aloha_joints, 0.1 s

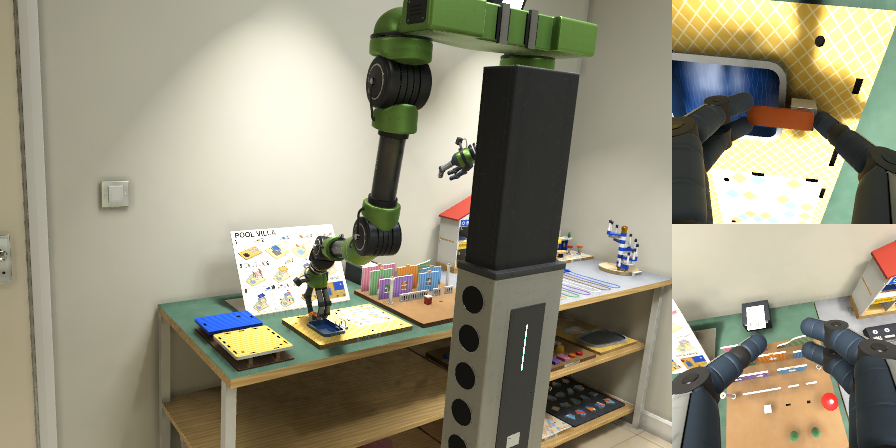R joints 41 12 125 65 -105 71, 547 -419 486, 79 -8 -61, -9 -100 2, 29, tips 0 -24 146, 12 22 147, -12 22 147. L joints -12 3 75 -9 -43 -164, 513 142 49, -7 0 -100, 100 -1 -7, 50, tips 0 33 145, 12 -34 147, -12 -34 146. Torso joints 816. Base. Camera -960 1071 680, 82 -55 -19, -55 -83 5
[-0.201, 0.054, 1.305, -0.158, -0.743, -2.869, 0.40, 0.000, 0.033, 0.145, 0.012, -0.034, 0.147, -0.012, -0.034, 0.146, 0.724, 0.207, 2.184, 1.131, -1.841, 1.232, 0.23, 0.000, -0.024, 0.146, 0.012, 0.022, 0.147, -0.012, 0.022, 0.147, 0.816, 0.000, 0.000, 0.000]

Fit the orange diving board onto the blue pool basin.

[-0.201, 0.060, 1.275, -0.163, -0.719, -2.863, 0.28, 0.000, 0.021, 0.142, 0.012, -0.023, 0.145, -0.012, -0.023, 0.144, 0.724, 0.207, 2.184, 1.131, -1.841, 1.232, 0.23, 0.000, -0.024, 0.146, 0.012, 0.023, 0.147, -0.012, 0.023, 0.147, 0.816, 0.000, 0.000, 0.000]
